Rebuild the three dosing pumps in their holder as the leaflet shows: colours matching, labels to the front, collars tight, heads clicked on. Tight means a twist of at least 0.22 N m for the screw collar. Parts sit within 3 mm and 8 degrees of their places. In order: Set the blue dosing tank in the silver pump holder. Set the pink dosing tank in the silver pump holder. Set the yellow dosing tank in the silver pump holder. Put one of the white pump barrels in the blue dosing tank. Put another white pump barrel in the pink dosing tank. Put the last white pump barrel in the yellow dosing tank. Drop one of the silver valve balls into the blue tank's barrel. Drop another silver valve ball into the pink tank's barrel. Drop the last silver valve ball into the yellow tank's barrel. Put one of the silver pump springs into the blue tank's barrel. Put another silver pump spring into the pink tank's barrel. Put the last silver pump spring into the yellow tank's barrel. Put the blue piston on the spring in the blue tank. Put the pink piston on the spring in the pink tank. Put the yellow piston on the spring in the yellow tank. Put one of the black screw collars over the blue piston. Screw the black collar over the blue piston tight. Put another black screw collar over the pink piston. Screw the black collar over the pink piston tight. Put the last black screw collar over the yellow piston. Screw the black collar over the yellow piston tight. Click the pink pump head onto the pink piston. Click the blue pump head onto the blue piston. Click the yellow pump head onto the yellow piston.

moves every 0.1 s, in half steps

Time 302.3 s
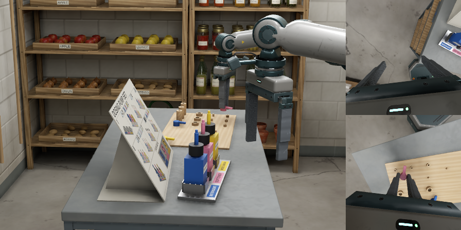C515 R555652832500600500455500411024e636576857 L558606566500600500463500593128e640552548

R480452368498494499500e427500488
R480452368498494499500e415500486
R480452368498494499500e409502481
R480452368500494500500
R480452368500494500500
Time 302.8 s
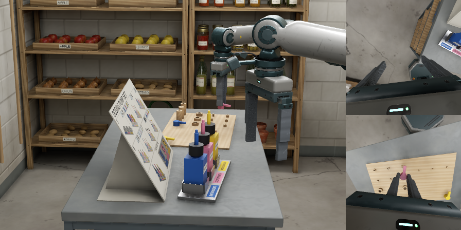C515 R550641802500600501459501409024e620576854 L558606566500600500463500593128e640552548

R480452368
R480454368498494499500
R480454368498494499500
R480454368498494499500
R480452368499494502500e383482431
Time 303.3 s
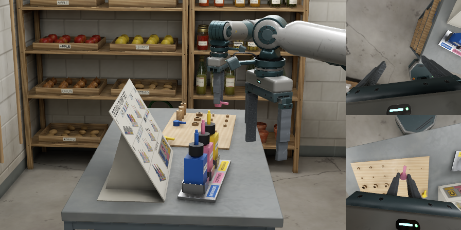C515 R545631775500600500463501407024e597574844 L558606566500600500463500593128e640552548

R480452368499494502500e384476424
R480452368500494500500e385474417
R480452368500494500500e388472409
R480452368e391472399
R480452368499494502500e401468397
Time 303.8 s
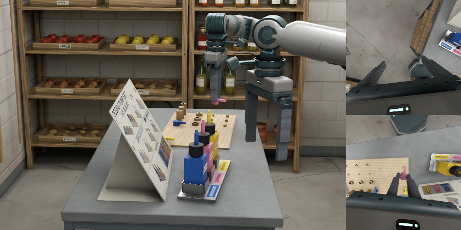C515 R540622747500600501467501406024e573569827 L558606566500600500463500593128e640552548

R480454368
R480452368497494500500
R478454370498494499500
R478454370500494500500
R478454370499494502500
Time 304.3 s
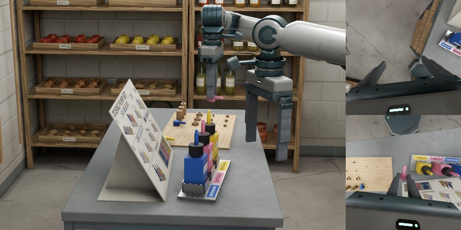C515 R535612719501600501471501404024e555562803 L558606566500600500463500593128e641552548

R480452368499494502500e446462374
R481452370499494502500
R481452370499494502500
R480454368499494502500
R478462367499494502500
